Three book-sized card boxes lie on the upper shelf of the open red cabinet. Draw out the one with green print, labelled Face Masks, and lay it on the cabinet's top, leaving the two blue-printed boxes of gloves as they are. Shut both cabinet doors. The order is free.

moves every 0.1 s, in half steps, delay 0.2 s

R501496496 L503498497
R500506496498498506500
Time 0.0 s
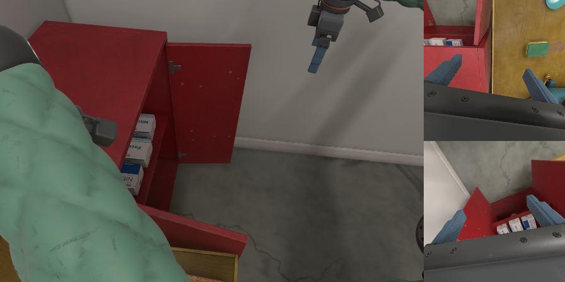C553 R569607398500600500470500405110e691585402 L449598299500600500470500405110e533574208

R500520494493494512500
R498536493487492521500
R497550492483490528500
R495560491481488531500
R493564491479490531500
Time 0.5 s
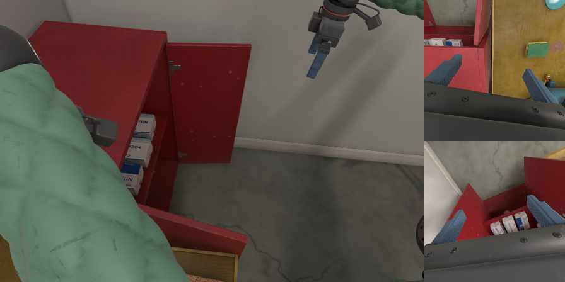C553 R568616397484598489477486404110e696598410 L449598299500600500470500405110e533574208

R490568487477490530500
R487570489477492530500
R485574490478494528500
R484572492478498523500
R481570493479500522500
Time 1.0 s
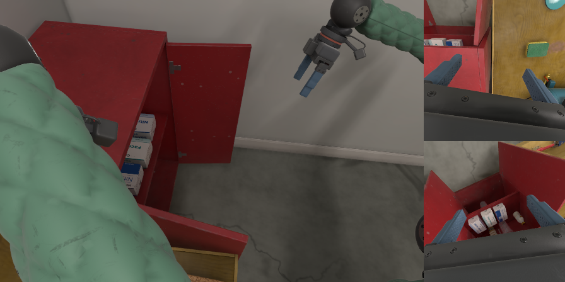C553 R565635395461586469491462408110e700635426 L449598299500600500470500405110e533574208

R477572493479500520500
R472576493479502520500e465670518 Le492512520
R465582495478506517500e468654505
R458590498477510515500e481638495 L501496496
R446590500478514513500e472626489
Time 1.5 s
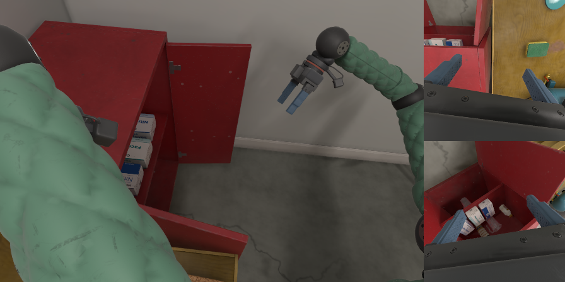C553 R558654394447572455496446416110e693679432 L449598299500600500470500405110e533574207

R439590502479516511500
R432582503478518506500
R426580507480520503500
R423572510483524500500
R416572512484528498500
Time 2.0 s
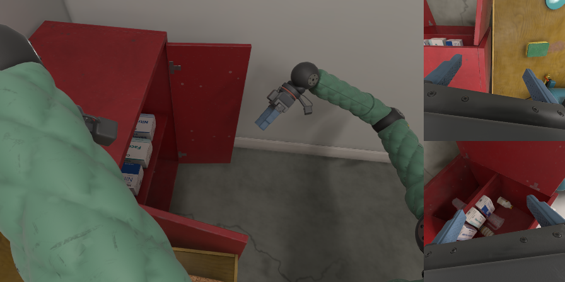C553 R541678396435558451490429430110e688702430 L449598299500600500470500405110e533574208

R415564514484528496500
R410562516485530494500e432542499
R405558518486534492500
R403556517487536490500
R403552517489536489500
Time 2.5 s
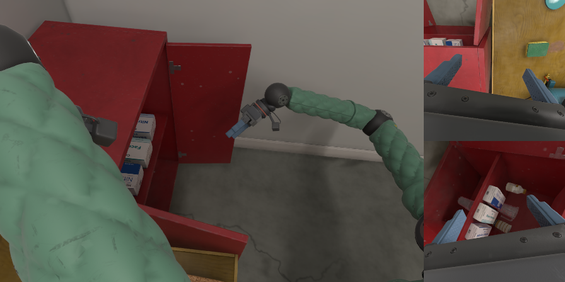C553 R515698400426555462467421449110e676709430 L449598299500600500470500405110e533574208

R405548518490536487500
R406544519490536487500
R408542520490536487500
R408542520493538486500
R408540522493538484500
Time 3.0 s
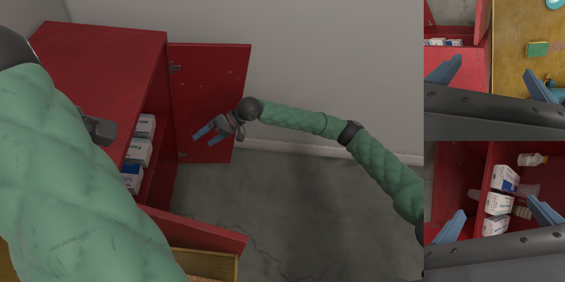C553 R489712404423561480445422471110e651721425 L449598299500600500470500405110e533573207

R408540522494536483500
R409540522494536483500
R412540521496536483500
R409542522496536483500
R408544522495536481500
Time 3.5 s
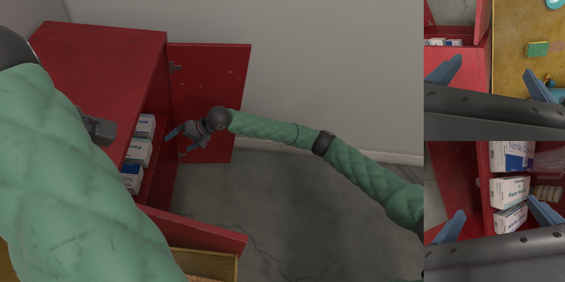C553 R465724409430572500428431496110e624728417 L449598299500600500470500405110e533573207

R408546522495534479500
R406546521495532479500e373484441
R408546520495530479500e374474437
R417542519495526479500e381470436
R434534515497520481500e399470441
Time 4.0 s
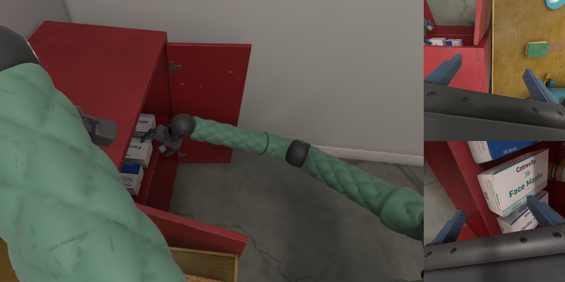C553 R439738414447584512419446520110e593726403 L449598299500600500470500405110e533573207

R459520512498514488500e431476458
hold
hold
hold
L501498496
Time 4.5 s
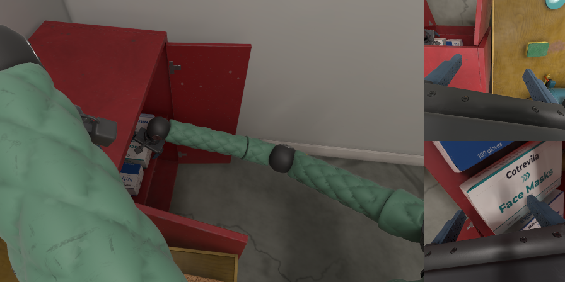C553 R432743416454588515417452528110e580722395 L449598299500600500470500405110e533573207

hold
hold
R502492501
hold
hold
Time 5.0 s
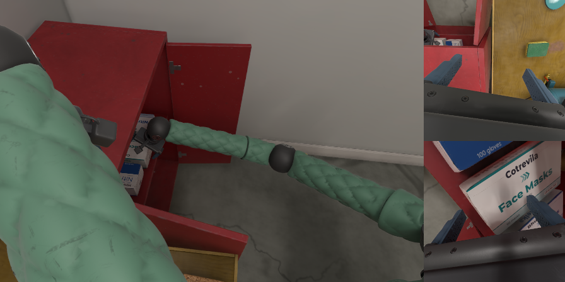C553 R432743416454588515417452528110e580721395 L449598299500600500470500405110e533573207

hold
R501500498
R501514498
R501526498
R501526498
R501520498
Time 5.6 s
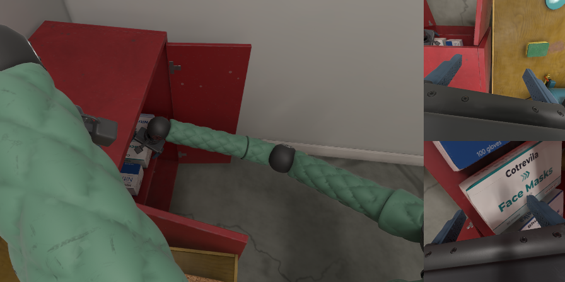C553 R432746416454588515417452528110e580723395 L449598299500600500470500405110e533573207

R501514496
R501512496
R501510498
R507510498
R519510497
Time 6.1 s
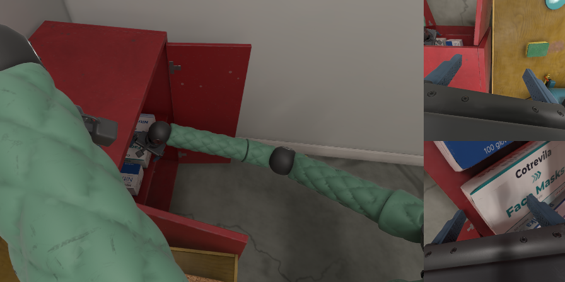C553 R432749416453587516418451528110e581725394 L449598299500600500470500405110e533573207

R535510494
R547510495
R552510493498500493500
R554510493
R550510492
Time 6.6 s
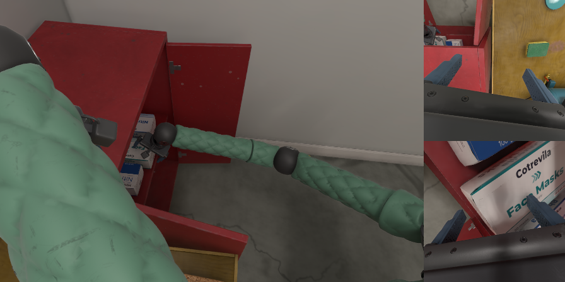C553 R439749415452586516418449527110e589729399 L449598299500600500470500405110e533573208

R547510495
R536512495
hold
hold
R505510498
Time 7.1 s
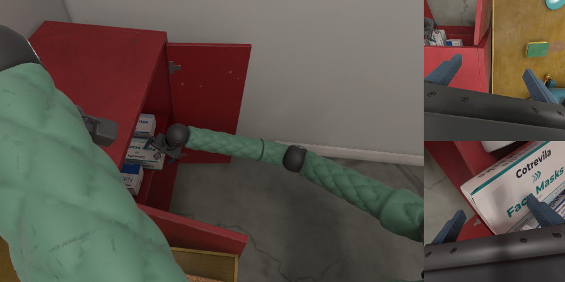C553 R449750414452586516418449527110e598732402 L449598299500600500470500405110e533573208

hold
R504508500501500498500
R506498500504500510500
R509490499506500522500
R513484499510500530500
R518484498513500533500e558530510
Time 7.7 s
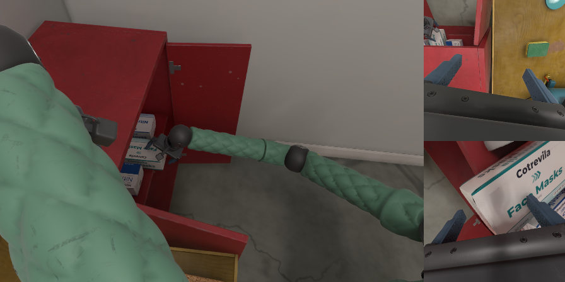C553 R450750415447583518421444526110e603735404 L449598299500600500470500405110e533573208

R522494498512500535500 L502496494
R522502498511500537500
R520508497511500537500
R513508499513500537500
R504504501514500536500e537548478 L501498496
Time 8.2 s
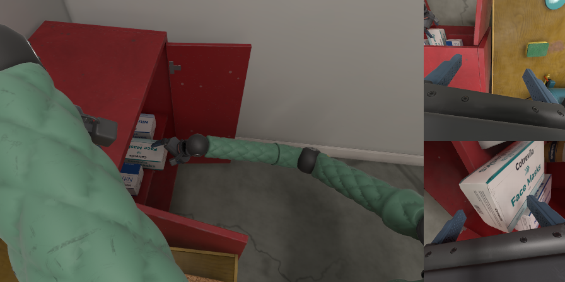C553 R455749414422557525446418518110e620745406 L449598299500600500470500405110e533573207

R493506502514500536500
R481502503511500537500
R473504504511500537500
R467502506513500537500e477566428
R468500505514500536472e470566419
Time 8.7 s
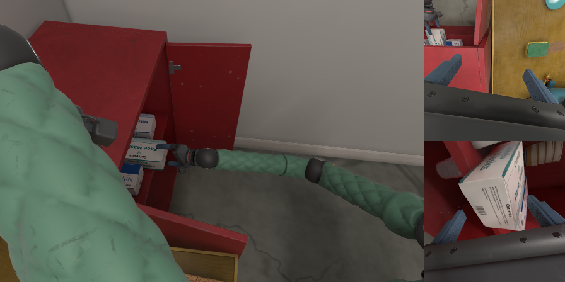C553 R453751415409529530472404509110e626759397 L449598299500600500470500405110e533573207

R473500504513502533500e465566413
R482498502509502527500e466554422
R494500500e479530451
R500496500
hold
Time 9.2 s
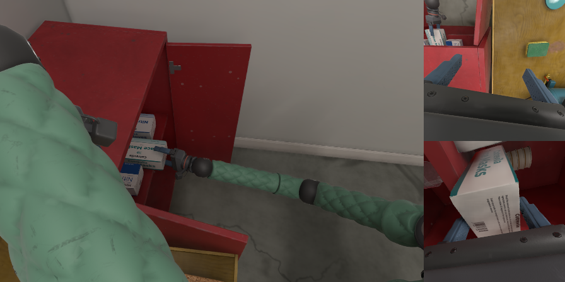C553 R446752417405501531499400500082e621772380 L449598299500600500470500405110e533573208

L503498497
hold
hold
hold
R501496498500500500497
hold
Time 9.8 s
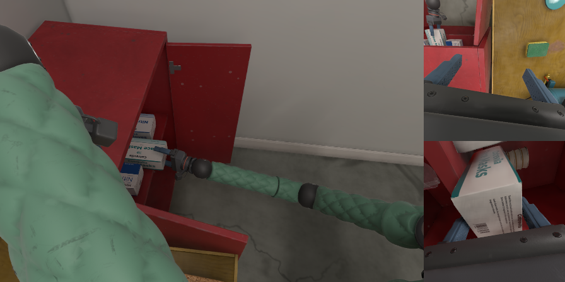C553 R446752417405500532500400500082e621772379 L449598299500600500470500405110e533573207

L501498496
R500494500502500501497
hold
R503496499500500500497
R503496499
R501498498500500500497
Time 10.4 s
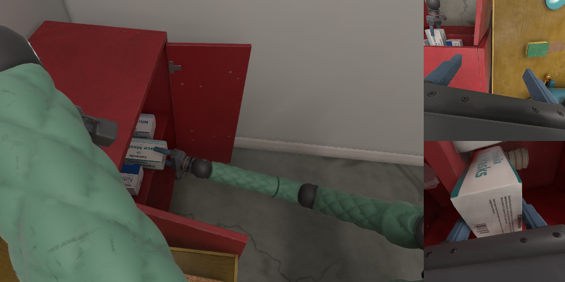C553 R446751417405500532500400500073e620772379 L449598299500600500470500405110e533573207

hold
R501498498500500500497
hold
hold
R510496497
R528492494
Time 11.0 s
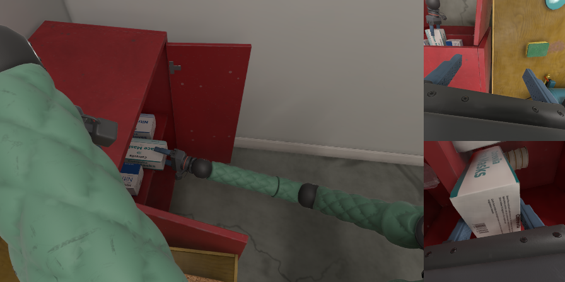C553 R446751417405500532500400500071e621772379 L449598299500600500470500405110e533573207

R550488492
R568484490
R584482490e575510517
R597480489e588510516
R605474490e596508514
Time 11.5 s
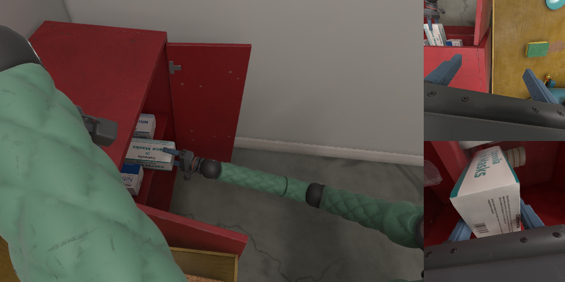C553 R460750415405501532499400500071e634774382 L449598299500600500470500405110e533573207

R601466488e592504513
R599456490e588496517
R594444490e582486522
R587430491e573476529
R576414493e559468536
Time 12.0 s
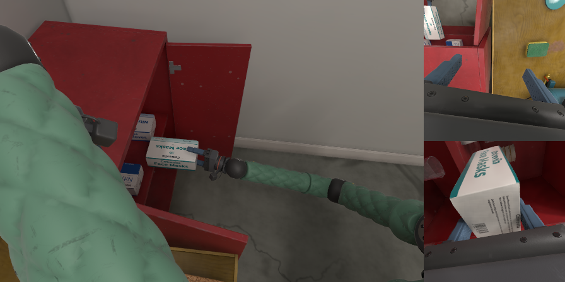C553 R486742413405501532499400500071e660773388 L449598299500600500470500405110e533573207

R562404495e542460540
R548392498e527452545
R536386501e511448547
R521388502e494448549
R514382503e485444550
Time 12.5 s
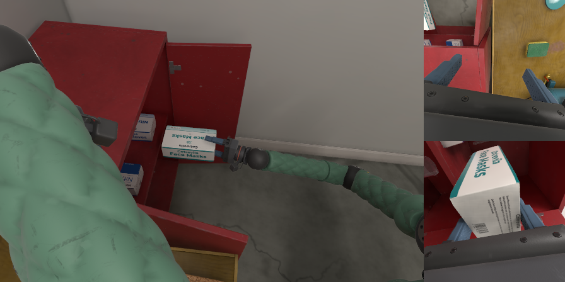C553 R502715412405501532499400500071e672761401 L449598299500600500470500405110e533573207

R507384503e475444546 L501496496
R503384503e472444545
R501384503500500504500e468442543
R501384503e466442538
R502382501e464442535
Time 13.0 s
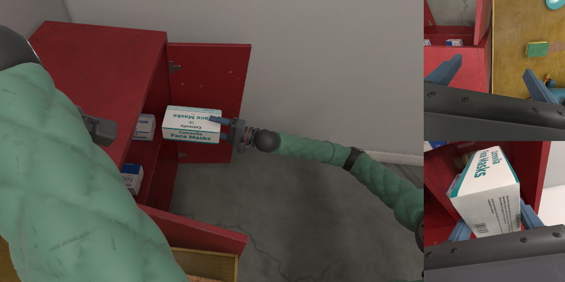C553 R503689413405501532499400500071e667744414 L449598299500600500470500405110e533574208

R503382499e462442532
R503384499e460444529
R501384498e456446525
R498384499e451448521
R492388499e442454516
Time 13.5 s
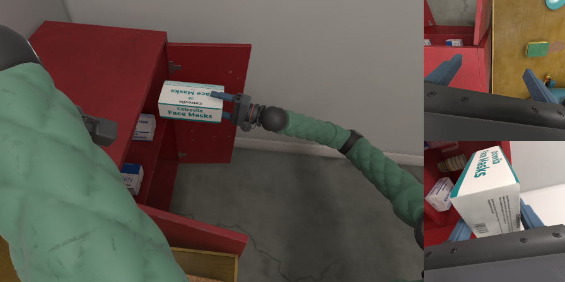C553 R503656414405500532500400500071e657726424 L449598299500600500470500405110e533574207

R478388502e424460508
R456400502e406470499
R432420503e390480489
R412442506e383490480
R400470508e389502471
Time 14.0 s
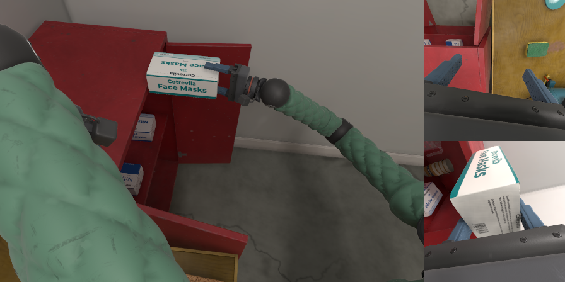C553 R491632415405500532500400500071e637714426 L449598299500600500470500405110e533573207

R396486506e396506465
R395500506e403506464
R401508506
R419518504 L503498497
R436522505501500503500
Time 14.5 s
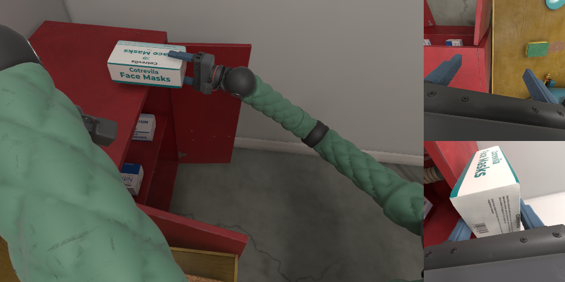C553 R465631417405500532500400500071e611713419 L449598299500600500470500405110e533573207

R458528503
R478524502
R492512499
hold
hold
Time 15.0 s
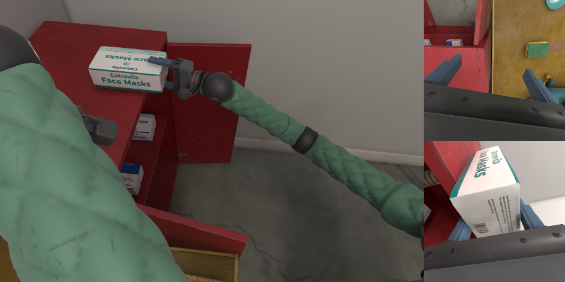C553 R456637418405500532500400500071e604716414 L449598299500600500470500405110e533573207

hold
R501496498 L501498496
hold
R501496496
R502494494
hold
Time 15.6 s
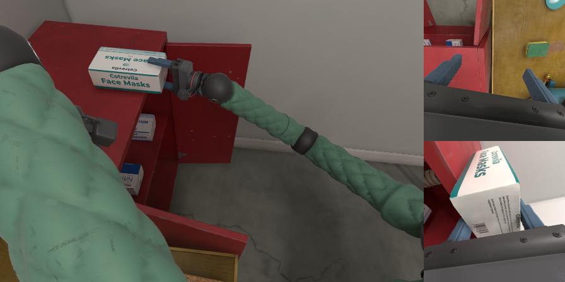C553 R456638418405500532500400500071e604717414 L449598299500600500470500405110e533573207

hold
hold
R501496498
R501502498e501504498
R501506496
R503506497
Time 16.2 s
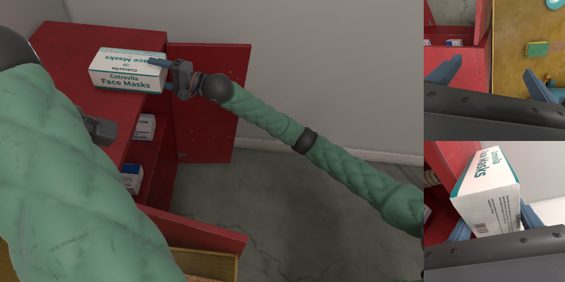C553 R456638418405500532500400500071e605717414 L449598299500600500470500405110e533573207

R503504497
R501496496
hold
hold
R501496498
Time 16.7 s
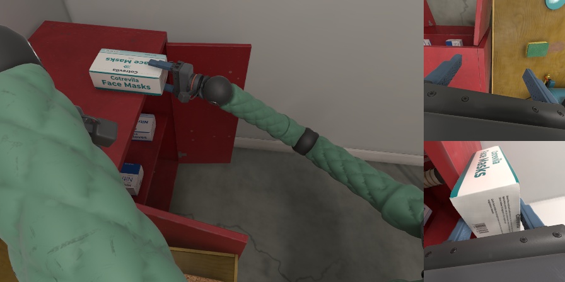C553 R456639418405499532501400500071e605718414 L449598299500600500470500405110e533573207

hold
hold
R501496498500500500539
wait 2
R501496498500500500500
hold
R503494497
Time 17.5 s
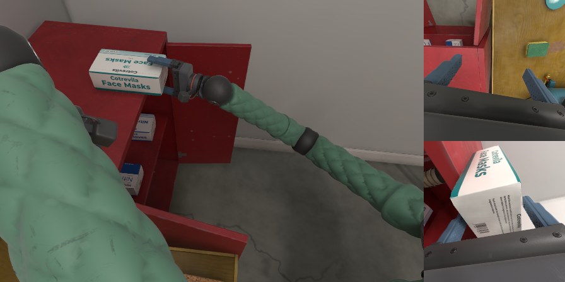C553 R456639418405500532500400500110e605717414 L449598299500600500470500405110e533573207

R508494497
R526496495
R548494493
R559484491e540502518
R555472492
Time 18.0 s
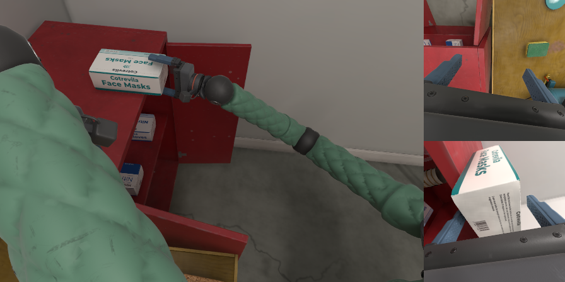C553 R461639418405500532500400500110e609718415 L449598299500600500470500405110e533573207

R531454493
R501442496 L501498496
R470452501
R445474502e447482481
R434490504 L501498496
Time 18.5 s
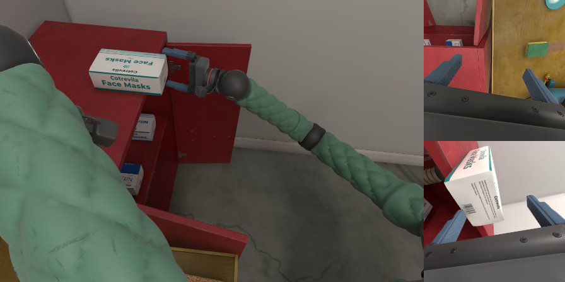C553 R467630417405500532500400500110e608713417 L449598299500600500470500405110e533573207

R433492506
R441496502
R450496502 L503496497
R472496500e477496489
R490496498e491496496
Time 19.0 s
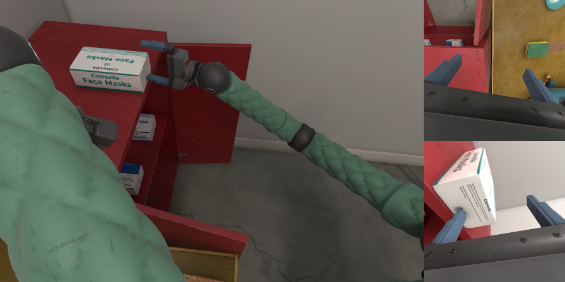C553 R449628419405500532500400500110e596710412 L449598299500600500470500405110e533573207

Re497504497
hold
R505496498 L503502497500500500460
R522496509500496496500 L510512497500500500460e481522505
R544498524502490490500 L517524496500500500460e470526488
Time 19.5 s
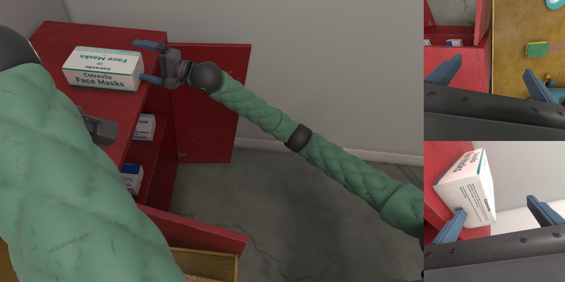C553 R448628419405500532500400500110e595709411 L449598299500600500470500405110e533573207

R561498546501486486500 L526538495500500500460e462532472
R567502563501484481460 L534548496500500500460e466530467
R566504578502484479460 L539558494502500501460e476520467
R562506583500484478460 L542560493502500501460e486512471
R559508584500484478460 L542560491500500500462e488510476
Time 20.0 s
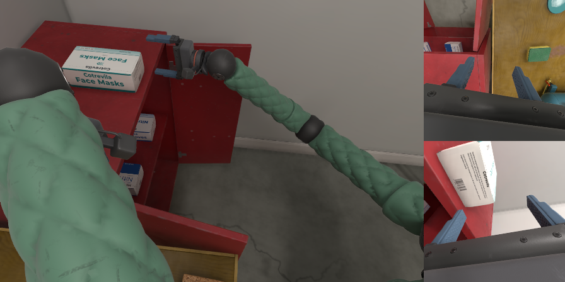C553 R460629430403511522488401499108e613701423 L455608299500600499470499405049e528576195

R557510585500484478460 L540558490e487510480
R556512587501486481460 L539560488e482518476
R554512586501486481460 L540560486e469534469
R553516583499486480460 L540558486e471534471
R554516581499488480474 L542556486e481522477
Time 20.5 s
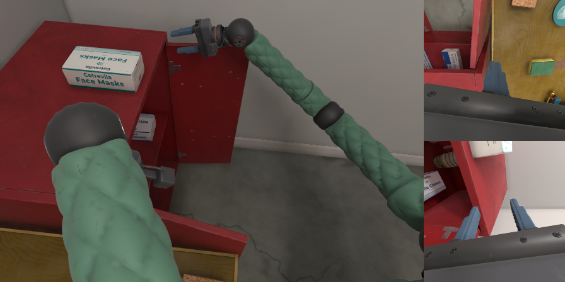C553 R475633454405529509471404495033e627692430 L466624297499600499470499405000e526577183

R557520585499488480500 L546556486502500501500e488514482
R559522586499488480500 L546556486e489512485
R557526579498490482500 L544554487e488512491
R560530577500490483500 L542556491e489514496
R563538574498490482500 L543558494e489514500
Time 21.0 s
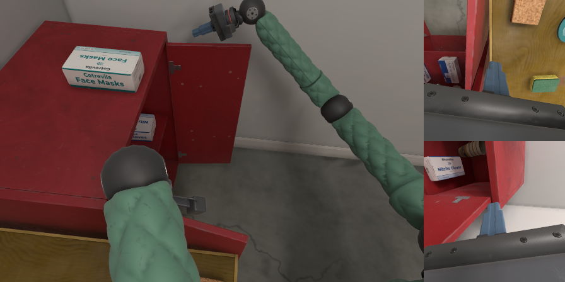C553 R490639477411545497455411492000e631686432 L477640294499600500470500405000e525579175

R565546569498490482500 L545558494e488514502
R566554552498492482500 L545554496e489512506
R568564535498492482500 L544554498e487512510
R562566512498494484500 L539548500e487512512
R550560488498494488500 L533538504502500501500e489512517
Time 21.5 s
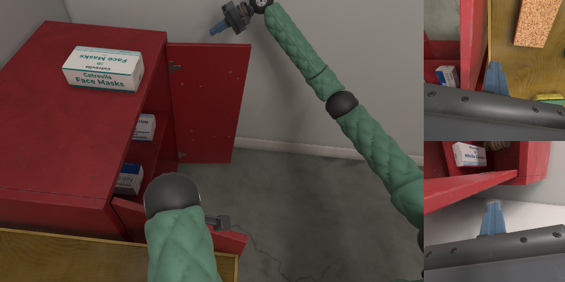C553 R506653494420558489443419488000e637684433 L488656293499600500470500405000e524581172

R529534464498496493500 L525520518503502503500e492506531
R514510448 L521506539504502506500e496500548
R503496437 L521498556503502508500e498494564
R502496430 L521496566504500510500e502496572
R494494418 L518496580506500511500e502496582
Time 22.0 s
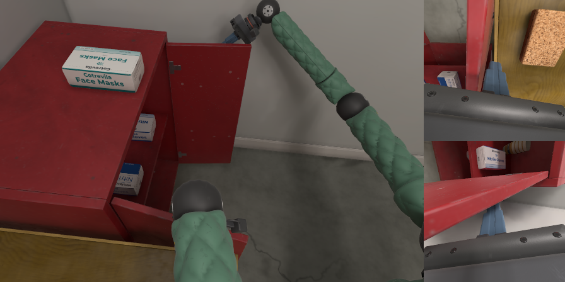C553 R515663488424564486437423487000e650688434 L495663299496600502469501405000e525579178

R487496409 L511496591506502513500e504500592
R476494402500498500500 L502496598507502514500e505502601
R468496406 L494498597507502514500e503508600
R457494403498498499500 L482498600507502516500e503514602
R449496411 L473498595507502516500e502522600
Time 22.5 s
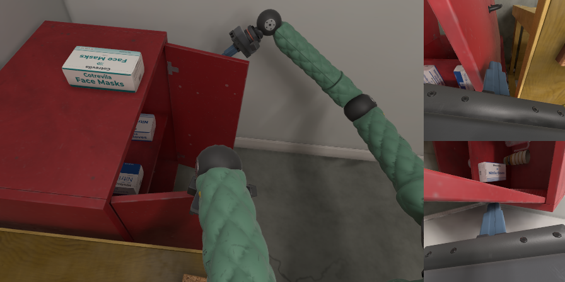C553 R511663466425564485437423487000e655689434 L498663323485599507468502405000e527577199

R442496417 L463496593509502516500e502526598
R437494421 L453496591509500514500e501532595
R429494429 L445496584507500514500e496538591
R421494434500498500500 L436496580507502516500e495544588
R416496445 L426496572509502516500e492548581
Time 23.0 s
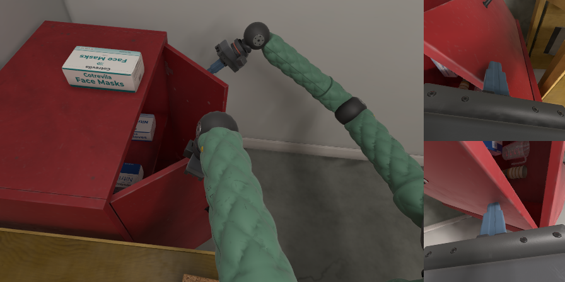C553 R496663444425564485437424488000e641693432 L488663348473595513467503406000e529582221

R413496453 L420496565509502516500e490554575
R410494462 L414494554509502516500e488556568
R409494468 L411494546507502516500e488560564
R418496478 L417496532507502516500e485556554
R430494487 L427496523506502513500e486552546
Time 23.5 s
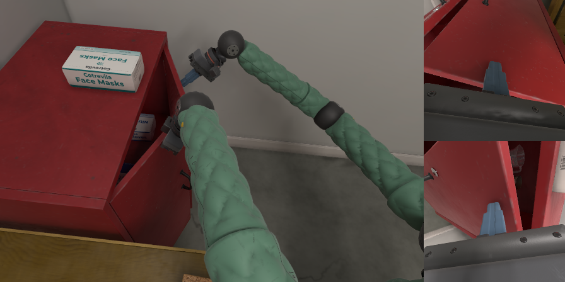C553 R473663432426565484437424487000e617694426 L468663367461590519464504407000e527592237

R445494493 L441494513504500510500
R460494497 L457494506503500508500
R481496499 L478494500
R496494499
hold
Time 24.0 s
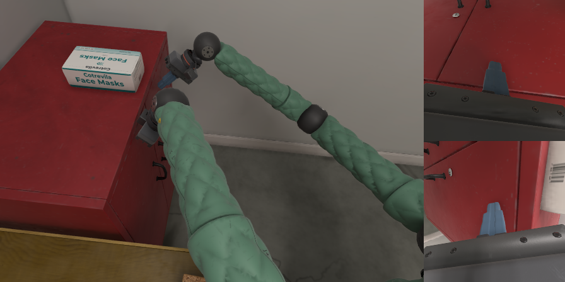C553 R457663429426565484437424487000e605692421 L452663372453586522463504407000e526598242

R501494498500498500500
R501496498 L501498498502500501500
hold
hold
L501496496
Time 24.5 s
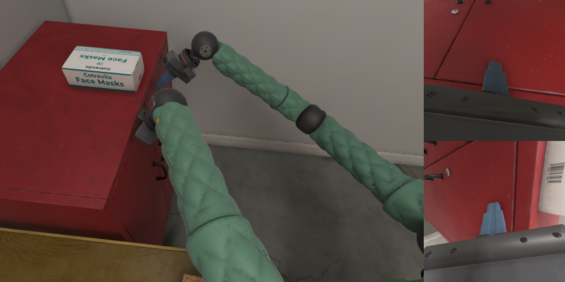C553 R457663429426565483437424487000e604692421 L451663372453585523463505407000e525598242

hold
L502494494
hold
R501494496 L502492494
hold
L501496496
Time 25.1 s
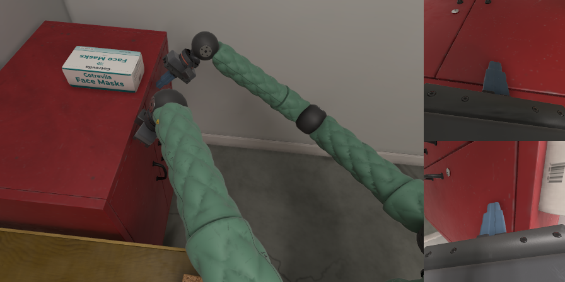C553 R457663429426565483437424487000e604692421 L452663372453585523463505407000e525598241

hold
R509494499 L509494495
R532486502 L529486488
R556476505500500500540 L551476479500500500540e512480492
R576466509500500500540 L572466470500500500540e519464484
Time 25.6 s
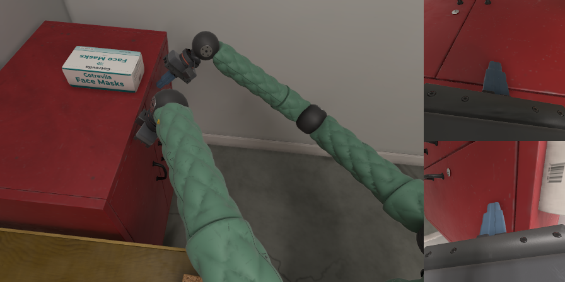C553 R459662430426565483437424486000e607692422 L454662371453585523463505407000e526596240

R586462510500500500540 L584462467500500500540e520460478
R588464511500500500540 L586464467500500500540e521462478
R584466510500500500540 L579468469500500500540e521466480
R572472507500500500540 L567474473500500500540e518474488
R554478506500500500540 L551478479499500497536e510486496
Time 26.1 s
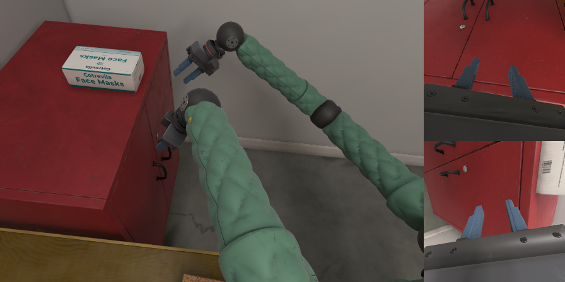C553 R483653433425564483437423487072e624691429 L476653363452585523463504407085e534580230

R525488501498500499530 L526486489
R507494498
L499500497500500500500
hold
hold
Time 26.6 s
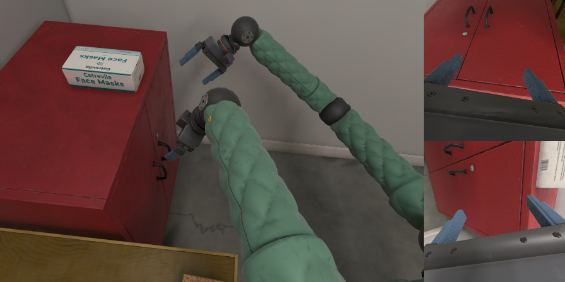C553 R487652434425564483437424488110e629690430 L481652361453585523463504407110e536577227

R503492497
L501496496
R501496498
hold
hold
